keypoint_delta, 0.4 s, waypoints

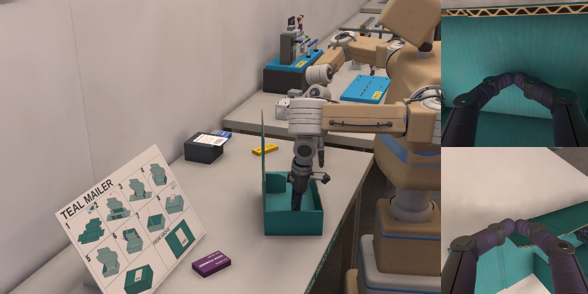R 319 790 1643, -1 86 -51, -13 -50 -85, 0, tips 0 -7 146, 0 7 146. L 200 834 1420, -9 98 18, -5 18 -98, 0, tips 0 6 145, 0 -7 146. Base. Camera 1662, -1 40 92, 100 3 0

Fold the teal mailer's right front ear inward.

R500500500t500502499i500497498 L501499498500500500501501500t500498499i500504498 B502492511
